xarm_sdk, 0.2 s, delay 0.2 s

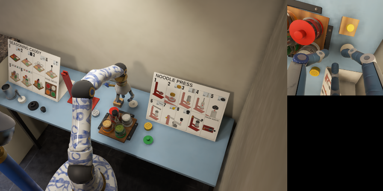R 588 -74 875, -1 0 -100, 84 -54 -1, 32, tips 0 -24 146, 21 12 146, -21 12 147. Base. Camera -375 -389 2195, 60 12 -79, 14 -99 -5
arm.set_servo_cartesian([588.0, -74.0, 874.8, -179.6, 0.1, 57.3])
arm.set_gripper_position(191)
arm.move_thumb(0.0, -23.8, 146.4)
arm.move_index(20.7, 11.9, 146.4)
arm.move_middle(-20.9, 12.1, 146.8)
base.move(0.0, 0.0, 0.0)

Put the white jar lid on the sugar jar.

arm.set_servo_cartesian([632.7, -107.9, 839.8, -180.0, -0.1, 57.2])
arm.set_gripper_position(192)
arm.move_thumb(0.0, -24.1, 146.7)
arm.move_index(20.8, 11.5, 146.8)
arm.move_middle(-21.2, 12.4, 146.9)
base.move(0.0, 0.1, 0.0)
